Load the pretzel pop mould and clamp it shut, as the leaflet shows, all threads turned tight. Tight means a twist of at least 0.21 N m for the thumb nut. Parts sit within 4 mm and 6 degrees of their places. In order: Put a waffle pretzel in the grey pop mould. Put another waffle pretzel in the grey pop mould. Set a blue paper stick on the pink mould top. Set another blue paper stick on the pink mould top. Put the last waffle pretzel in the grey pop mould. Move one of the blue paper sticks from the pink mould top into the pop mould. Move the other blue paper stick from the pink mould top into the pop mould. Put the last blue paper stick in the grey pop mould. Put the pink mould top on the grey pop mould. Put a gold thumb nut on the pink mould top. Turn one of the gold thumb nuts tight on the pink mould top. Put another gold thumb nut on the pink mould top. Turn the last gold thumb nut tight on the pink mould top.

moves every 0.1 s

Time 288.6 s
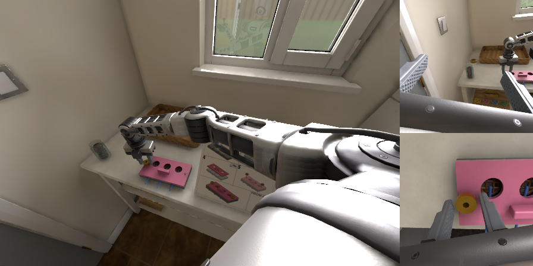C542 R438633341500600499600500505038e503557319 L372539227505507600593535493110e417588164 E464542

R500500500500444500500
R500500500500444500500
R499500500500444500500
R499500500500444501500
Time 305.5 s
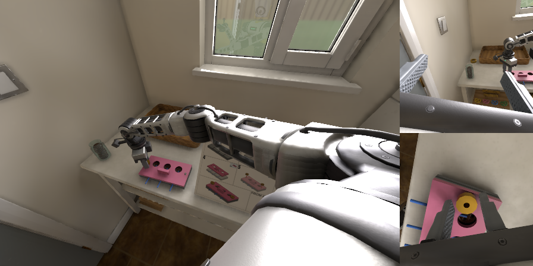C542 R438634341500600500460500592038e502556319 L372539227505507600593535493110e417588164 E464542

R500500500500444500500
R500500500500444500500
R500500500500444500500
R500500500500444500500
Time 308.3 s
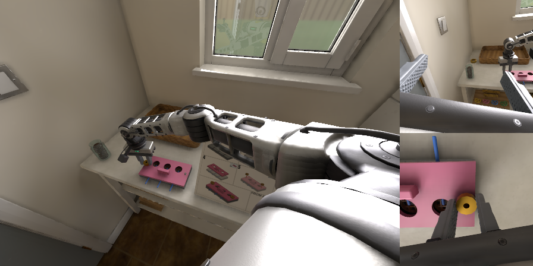C542 R438634341500600500401500515028e502556319 L372539227505507600593535493110e417588164 E464542

R500500501500556500500
R500500501500556500500
R500500501500556500500
R500500500500556500500
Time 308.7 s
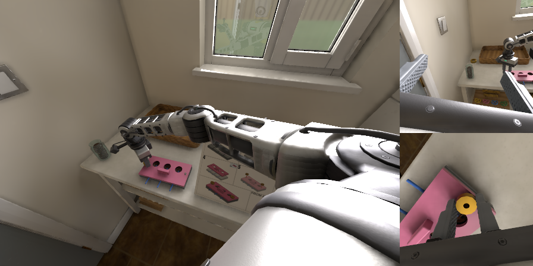C542 R438634341500600500444500583028e502556318 L372539227505507600593535493110e417588164 E464542

R500500500500556500500
R501500500500556500500
R501500500500556500500
R501500500500556500500
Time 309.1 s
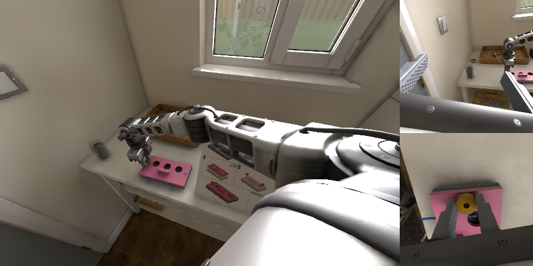C542 R438634341500600500523500597028e502556318 L372539227505507600593535493110e418588164 E464542

R500500500500556500500
R500500500500556500500
R500500500500555500500
R500500500500555500500
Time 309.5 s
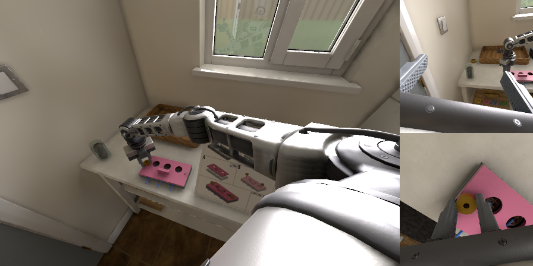C542 R438634341500600500587500550028e502557318 L372539227505507600593535493110e417588164 E464542

R500500500500556500500
R500500500500556500500
R500500500500556500500
R500500500500556500500
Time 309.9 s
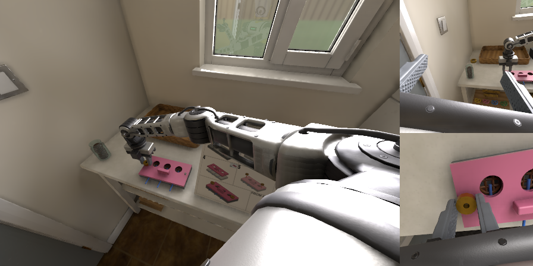C542 R438634342500600500595500470028e503557318 L372539227505507600593535493110e417588164 E464542

R500500500500556500500
R500500500500556500500
R500500500500556500500
R500500500500556500500
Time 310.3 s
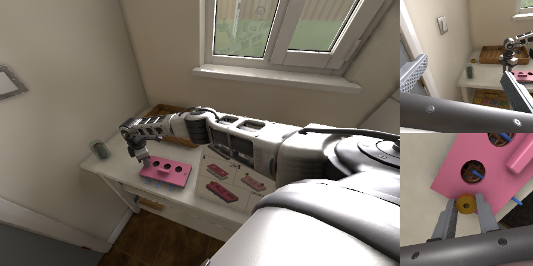C542 R438634341500600500543500410028e503558318 L372539227505507600593535493110e417588164 E464542

R499500500500552500500
R499500500500533500500
hold
R499500500500502500500
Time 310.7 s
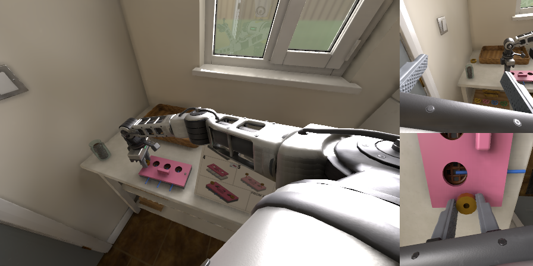C542 R438634341500600500494500400028e503558318 L372539227505507600593535493110e417588164 E464542

hold
hold
R499500500500499500510
hold
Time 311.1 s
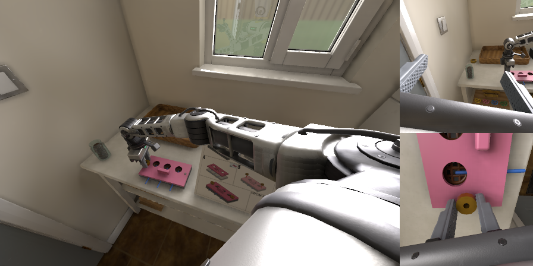C542 R438634341500600500494500400038e503558318 L372539227505507600593535493110e417588164 E464542

R500500500
hold
hold
hold
R500500500500478500500
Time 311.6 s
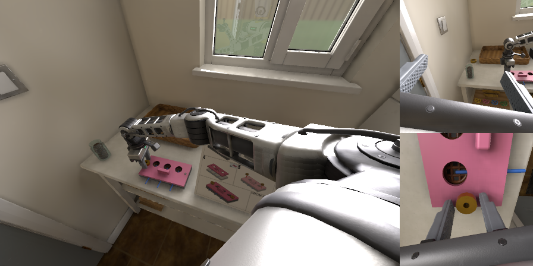C542 R438634341500600500498500400038e503558318 L372539227505507600593535493110e417588164 E464542

R500500500500457500500
R500500500500448500500
R500500500500447500500
R500500500500447500500
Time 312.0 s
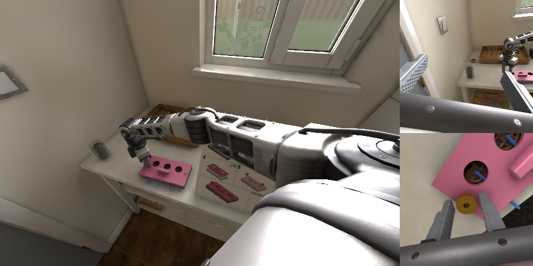C542 R438634341500600500567500426038e503557318 L372539227505507600593535493110e417588164 E464542

R500500500500447500500
R500500500500446500500
R500500500500446500500
R499500500500447500500
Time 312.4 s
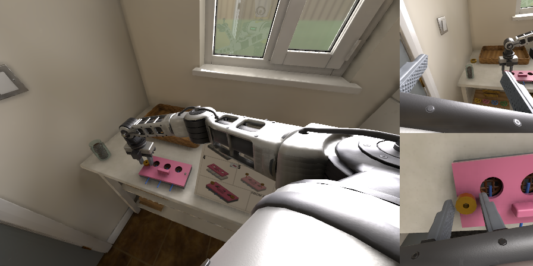C542 R438634341500600500600500496038e503557318 L372539227505507600593535493110e417588164 E464542

R499500500500447500500
R500500500500447500500
R501500500500447500500
R500500500500447500500
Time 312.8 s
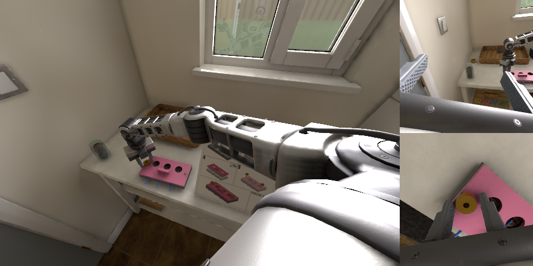C542 R438634341500600500574500567038e502557318 L372539227505507600593535493110e417588164 E464542

R500500500500447500500
R500500500500447500500
R500500501500450500500
R500500500500468500500
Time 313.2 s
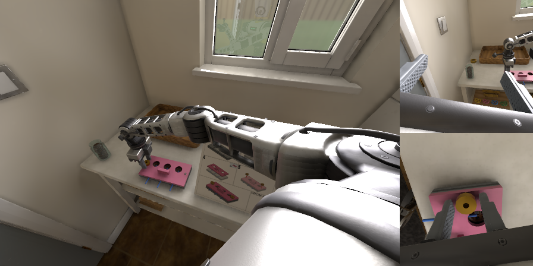C542 R438634342500600500510500600038e502556318 L372539227505507600593535493110e417588164 E464542

hold
hold
hold
R500500500500500500483
hold
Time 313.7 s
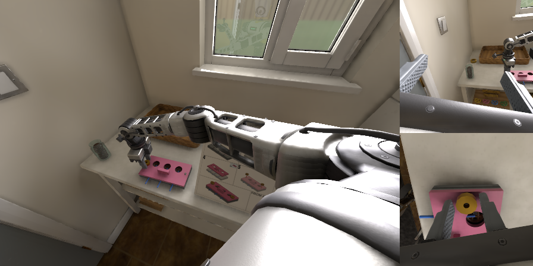C542 R438634341500600500506500600036e502556318 L372539227505507600593535493110e417588164 E464542

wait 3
R500500500500500500492
hold
hold
R500500500500519500500
R500500500500539500500
